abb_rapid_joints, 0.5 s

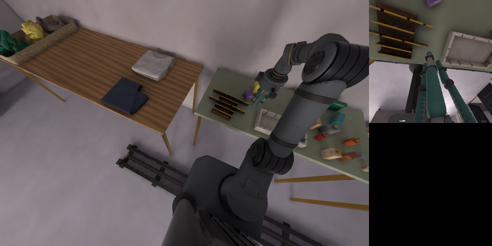R joints 12 -18 26 98 -18 66 -64, 581 10 160, -1 0 -100, 80 -60 0, 30. Torso joints 758. Base. Camera -2 196 753, 42 20 -89, 43 -90 0
MoveAbsJ [11.5,-18.1,26.3,97.9,-18.2,65.8,-64.2], vmax, fine, tool0;
g_MoveTo 29.8;
Set_torso [758.4];
Set_base [0.0,0.0,0.0];

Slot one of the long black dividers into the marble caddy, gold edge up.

MoveAbsJ [4.8,-23.4,36.7,93.6,-15.8,58.0,-72.2], vmax, fine, tool0;
Set_base [0.0,-0.1,0.0];
